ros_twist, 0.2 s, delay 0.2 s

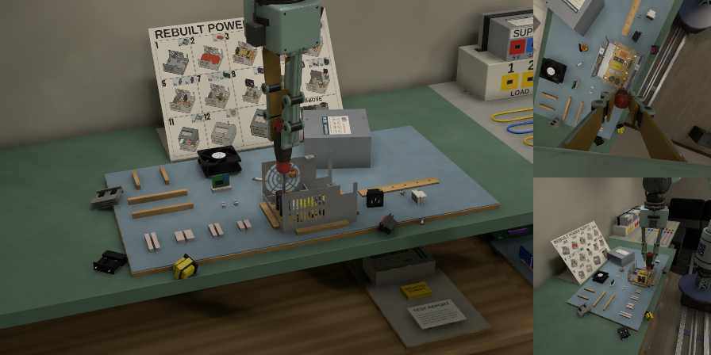R 766 646 211, 1 1 -100, -98 18 -1, 30. Base. Camera -223 1558 816, 67 -59 -46, -67 -74 -3

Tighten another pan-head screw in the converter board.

twist: {linear: {x: 0.005, y: -0.005, z: 0.014}, angular: {x: -0.01, y: 0.03, z: 1.12}}
gripper: {position: 0.021}
cmd_vel: {linear: {x: 0.000, y: 0.000}, angular: {z: 0.00}}
